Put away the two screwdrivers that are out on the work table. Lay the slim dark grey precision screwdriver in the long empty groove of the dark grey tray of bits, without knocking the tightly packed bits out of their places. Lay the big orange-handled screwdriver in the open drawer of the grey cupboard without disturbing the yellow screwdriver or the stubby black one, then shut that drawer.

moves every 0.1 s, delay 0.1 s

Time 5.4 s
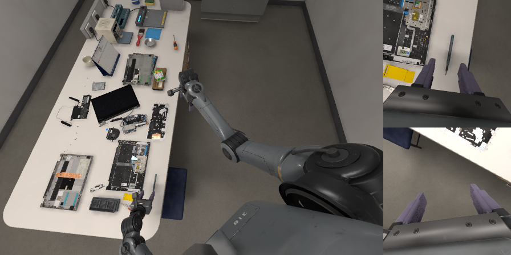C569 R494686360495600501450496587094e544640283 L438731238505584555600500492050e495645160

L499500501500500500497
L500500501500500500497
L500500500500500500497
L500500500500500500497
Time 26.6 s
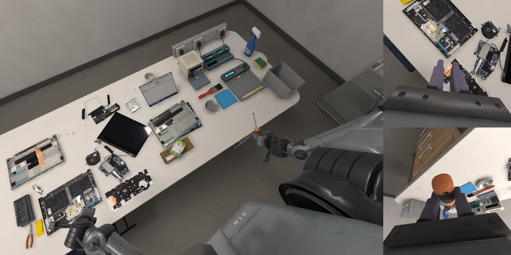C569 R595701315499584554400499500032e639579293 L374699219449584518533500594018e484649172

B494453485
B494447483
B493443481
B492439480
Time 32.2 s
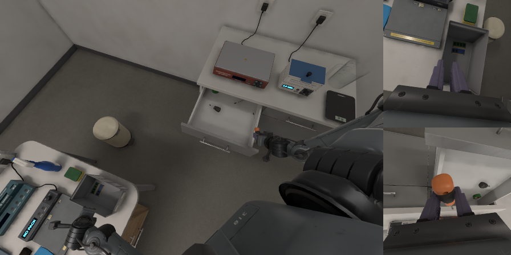C569 R595700315499584554400499500032e639578293 L374699219449584518533500594018e484649172

hold
hold
R495500504500497500500
R488500509500493500500e494498510
R479500516500488500500e490498515
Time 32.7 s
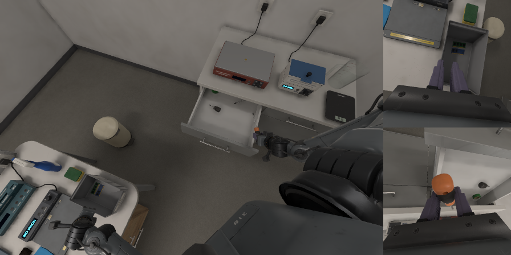C569 R594701316497584554400499497032e638578295 L374699219449584518533500594018e484649172

R472499522500483500500e491496514
R470500524500482500500e493496511
R470500524500482500500
R469500523500481500500
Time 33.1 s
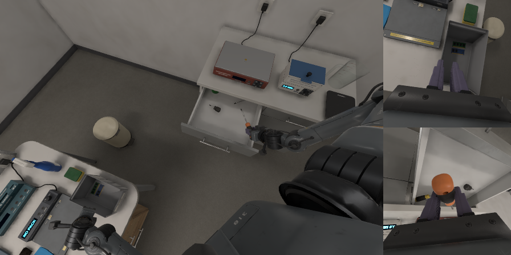C569 R582701326484584552404499472032e635577300 L374699219449584518533500594018e484649172

R469500523500481500500
R469500523500481500500
R469500523500481500500
R470500522500482500500
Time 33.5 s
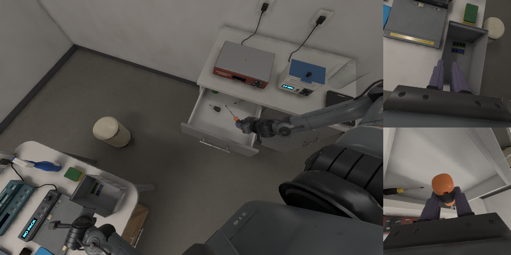C569 R568701336470584545416500445032e634581300 L374699219449584518533500594018e484649172

R471501521500482500500
R474506518500482500500
R478513516501483500500
R485526512500490500500
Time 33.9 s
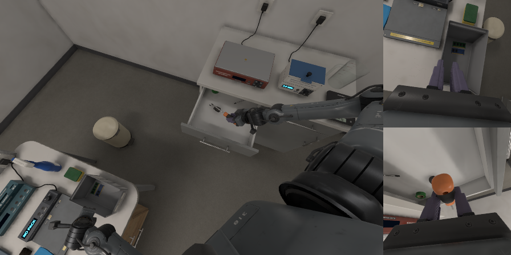C569 R556703345459584535435500424032e632592297 L374699219448584518533500594018e484649172

R490537508
R495543502
R498544500
R501544500
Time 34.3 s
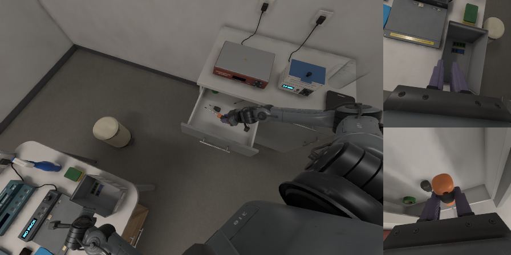C569 R552720348457584532439500420032e625611292 L374699219448584518533500594018e484649172

R501542500
R500532500
R500521500
R501512501
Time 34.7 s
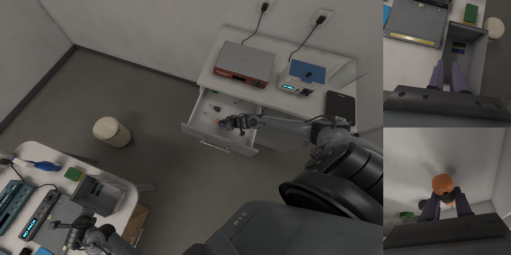C569 R552736348457584533439500421032e617621289 L374699219448584518533500594018e484649172

R501506500
hold
hold
R500501500500500500518
hold
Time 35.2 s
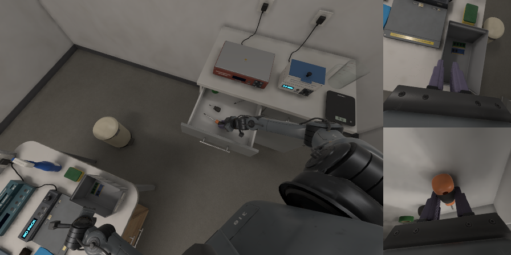C569 R552739348457584533439500421032e616623289 L374699219449584518533500594018e484649172

hold
hold
hold
R500500500
R500498500
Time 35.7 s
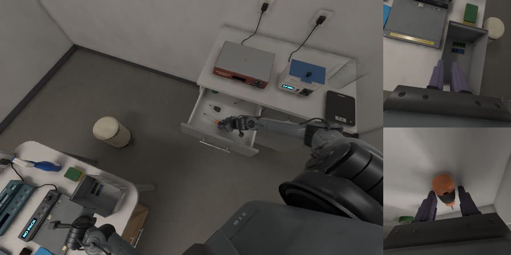C569 R552739348457584533439500421050e615623289 L374699219449584518533500594018e484649172

R500491500
R500481500
R501467501500502500500
R501455501500505500497
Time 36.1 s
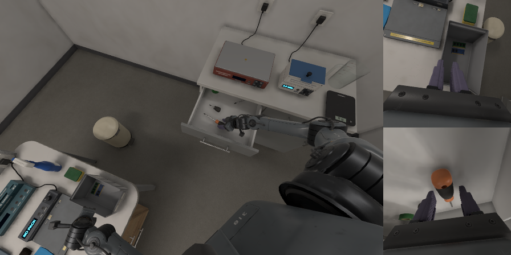C569 R552733348457584533439500421050e621617290 L374699219449584518533500594018e484649172

R501450500500509500500
R500451499500512500500
R496459491501515501500e516472504
R493469482503517502488e511483498
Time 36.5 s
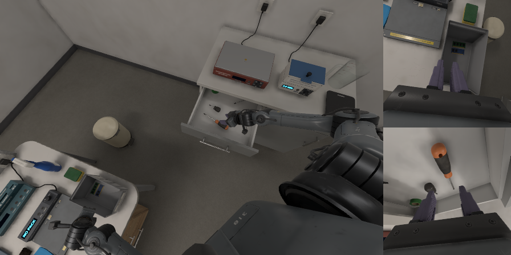C569 R552711348463584540427500431047e630603292 L374699219449584518533500594018e484649172

R490484472505517502500
R487494466505517502493
R486500462505517503500
R486502461506517503494
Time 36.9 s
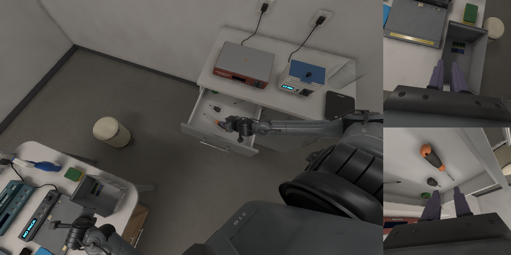C569 R547705335472580553412501452029e632609282 L374699219449584518533500594018e484649172

R486503460506517502500
R486503461506517502493
R487506464506517502500
R490511468507517502493
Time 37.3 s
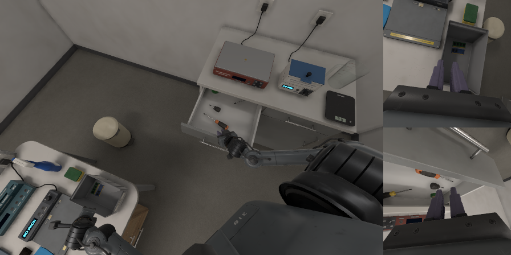C569 R541706318485574565403501477016e621628263 L374699219448584518533500594018e484649172

R493519477507517501500
R496527487507516500500
R498531495507515500500
R500531499506514500492e458520472
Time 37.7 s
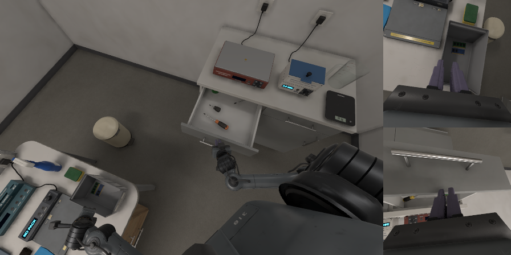C569 R539716309502567574400500502008e603641248 L374699219448584518533500594018e484649172

R500524500504510499500e467513478
R500515499502506499500
R501507501501503500500
hold
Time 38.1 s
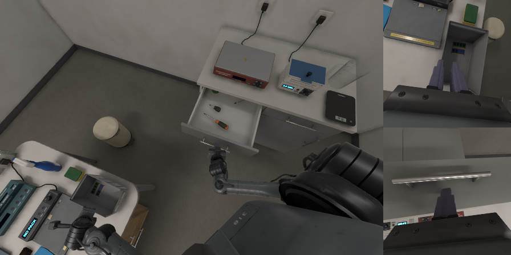C569 R539725309512563577401501515000e593645242 L374699219448584518533500594018e484649172

hold
hold
R501500503
R502500506
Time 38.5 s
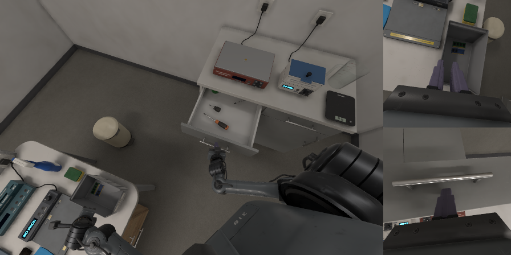C569 R539725309513563577401500516000e593645242 L374699219449584518533500594018e484649172

R504500511
R506500515
R508499522501500500500
R510499528502501500500
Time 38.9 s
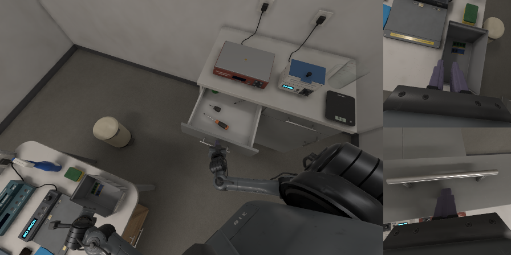C569 R541725314512563576401500516000e595645245 L374699219449584518533500594018e484649172

R515500539503501500500
R517500546e510497524
R519500549502500500500e510496526
R519499550502500499500e508495524
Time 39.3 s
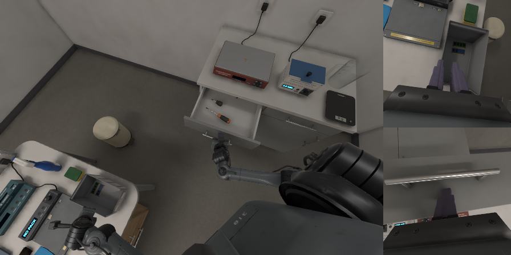C569 R547725329513561578401500516000e598643254 L374699219449584518533500594018e484649172

R519499550502500499500e505495523
R519499550503500500500e504496523
R519499549503500500500
R519499549502500499500
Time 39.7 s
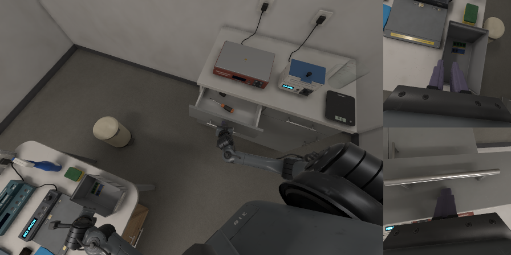C569 R555725350513559580401500516000e600642264 L374699219449584518533500594018e484649172

R519499549502500499500
R519499548503500500500
R518499547503500500500
R518499546
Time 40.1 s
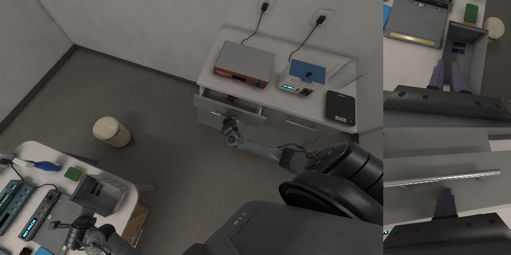C569 R563725371513556582401500516000e598640273 L374699219449584518533500594018e484649172

R516499541502500499500
R513499534
R510499526e489496518
R508499521501500500500e491496516
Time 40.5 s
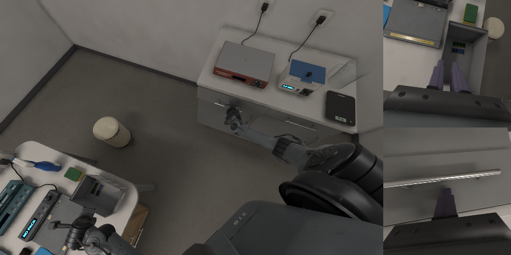C569 R570725388513554583401500516000e593639282 L374699219449584518533500594018e484648172

R506499515e493499510
R503499509501501500500e495500506
R500501502
hold
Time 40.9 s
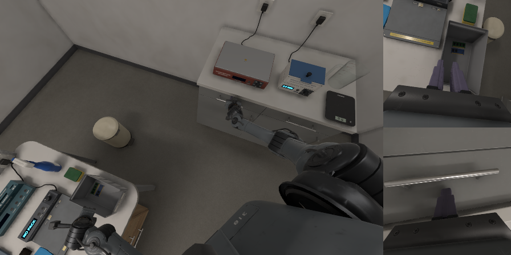C569 R572725394514553584401500516000e590638285 L374699219449584518533500594018e484649172

hold
R500500500
hold
hold
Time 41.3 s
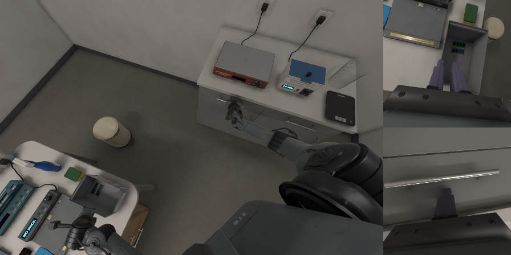C569 R572725394514553584401500517000e590638285 L374699219449584518533500594018e484649172

hold
R497498492500500500510
R493496482500500500513
R489493469499500500500
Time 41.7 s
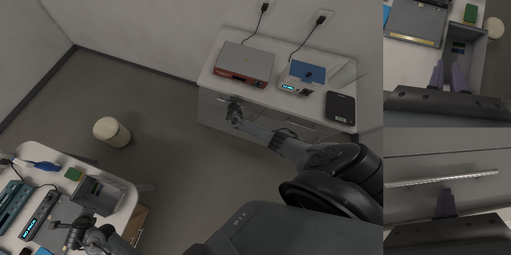C569 R571724390514553583401500517000e593639282 L374699219449584518533500594018e484649172

R485489460497499500530
R484486457491499501500
R485484459486500502533
R486484462484500502500e527490486
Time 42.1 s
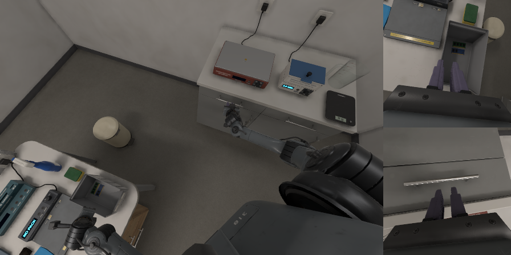C569 R564719374512561578401500516033e606637272 L374699219449584518533500594018e484649172

R487486465485500502510e521491488
R490489474489500502500
R494493485493500501500
R497497494
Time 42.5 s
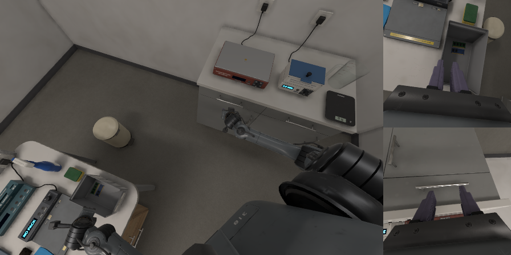C569 R559714360510575565401500516050e612634268 L374699219449584518533500594018e484649172

hold
hold
hold
R500500500
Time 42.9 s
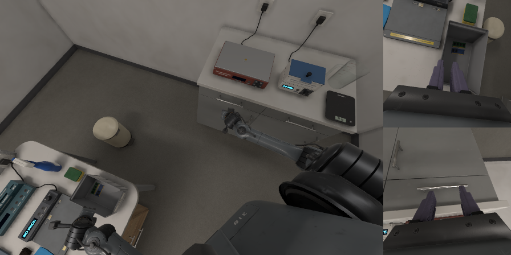C569 R559713359510576564401500516050e612634268 L374699219449584518533500594018e484649172

hold
hold
hold
hold
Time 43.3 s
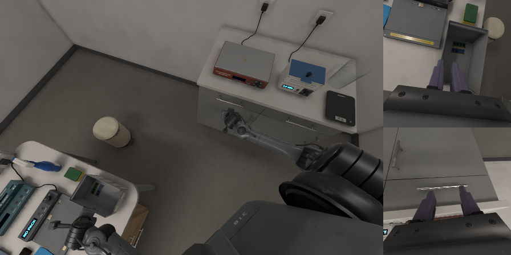C569 R559713359510576564401500516050e612634268 L374699219449584518533500594018e484649172

hold
hold
hold
hold
